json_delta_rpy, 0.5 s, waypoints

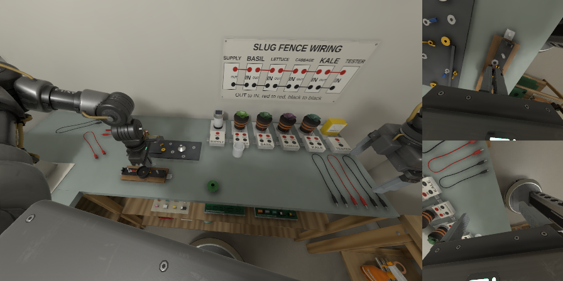R 428 -355 271, 0 0 -100, -100 -7 0, 110. L 385 369 84, 1 1 -100, -95 -30 -1, 6. Base. Camera 126 19 618, 64 16 -75, 24 -97 0

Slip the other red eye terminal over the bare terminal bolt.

{"right": {"position": {"x": 0.0, "y": 0.1, "z": 0.0}}, "left": {"position": {"x": -14.4, "y": -8.5, "z": -5.3}, "rotation": {"roll": -0.1, "pitch": 0.4, "yaw": -7.6}, "grip": 0.00}, "base": {"forward": 0.2, "left": 0.0, "turn_left": 0.0}}
